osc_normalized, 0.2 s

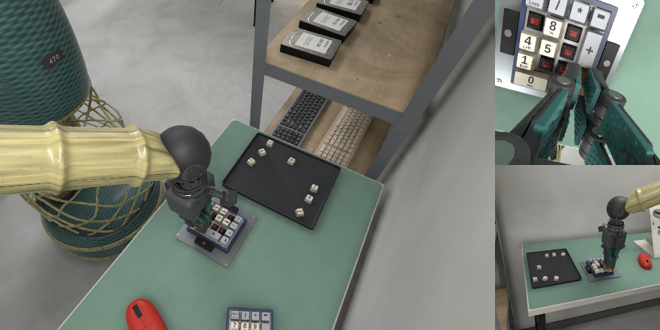R 713 -201 59, 0 0 -100, -10 -99 0, 7. Camera 905 -425 658, -21 55 -81, 92 39 3

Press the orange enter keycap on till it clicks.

[0.001, -0.001, -0.011, 0.000, 0.000, 0.000, 0.85]
